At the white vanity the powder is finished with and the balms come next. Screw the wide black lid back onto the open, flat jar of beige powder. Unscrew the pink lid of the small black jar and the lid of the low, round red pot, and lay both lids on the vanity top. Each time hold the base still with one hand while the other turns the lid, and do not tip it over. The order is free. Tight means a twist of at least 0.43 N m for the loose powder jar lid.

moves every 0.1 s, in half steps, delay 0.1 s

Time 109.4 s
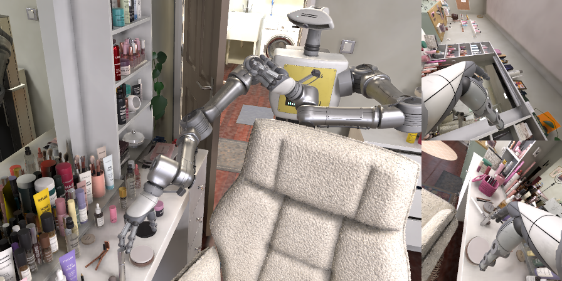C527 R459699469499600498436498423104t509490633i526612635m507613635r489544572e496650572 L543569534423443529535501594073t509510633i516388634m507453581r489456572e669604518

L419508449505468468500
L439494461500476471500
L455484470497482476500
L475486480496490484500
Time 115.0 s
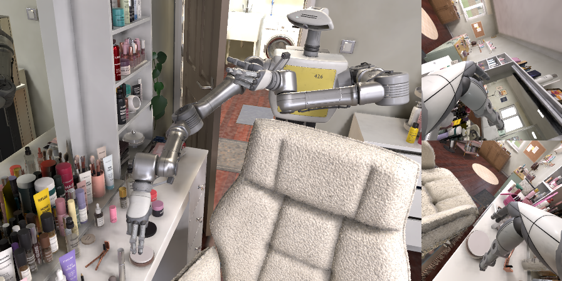C527 R459702474499600498490498401104t509490633i526612635m507613635r489544572e488647579 L522569521406466506509494599073t509510633i516388634m507453581r489456572e652586522

R498508491
hold
hold
hold
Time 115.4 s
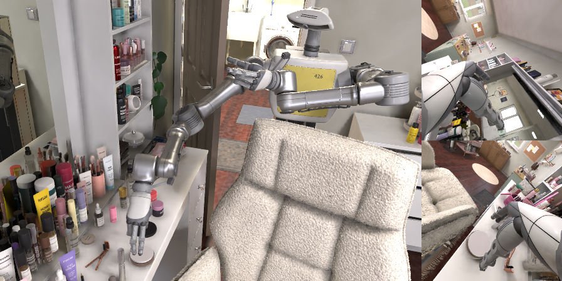C527 R459702474499600498490498401104t509490633i526612635m507613635r489544572e488647578 L522569521406466506509494599073t509510633i516388634m507453581r489456572e652586522

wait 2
R497522495
R497542495
R498560493
R497564491
R497562491
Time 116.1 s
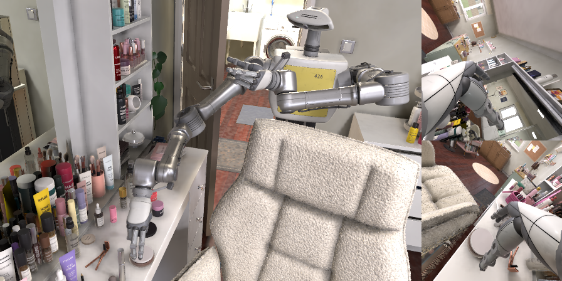C527 R459709474499600498490498401104t509490633i526612635m507613635r489544572e491649577 L522569521406466506509494599073t509510633i516388634m507453581r489456572e652586522

R497556491
R494546492
R497536491
R495522490
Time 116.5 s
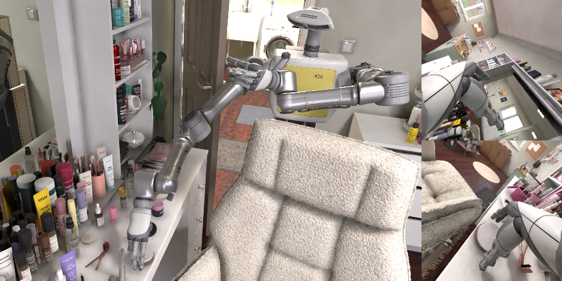C527 R459719474499600498490498401104t509490633i526612635m507613635r489544572e496651573 L522569521406466506509494599073t509510633i516388634m507453581r489456572e652586522

hold
hold
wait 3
Rt500503501i500498501m500499500
Rt501507501i500495501m500495500
